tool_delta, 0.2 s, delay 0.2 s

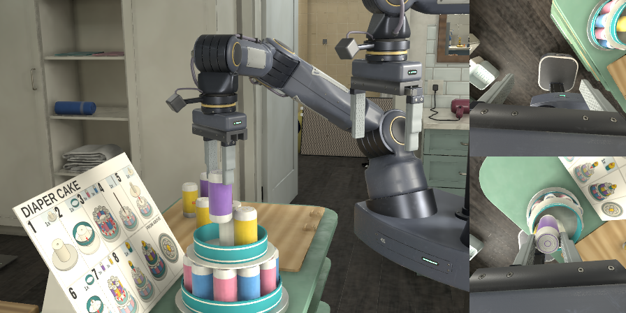R -34 297 1107, -1 100 0, -60 0 80, 40. L 234 200 968, 0 100 0, -50 0 87, 110. Base. Camera 576, 0 23 97, 100 2 0

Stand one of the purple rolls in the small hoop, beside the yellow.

R500500556500500500494 L500500500500500500500 B500500500
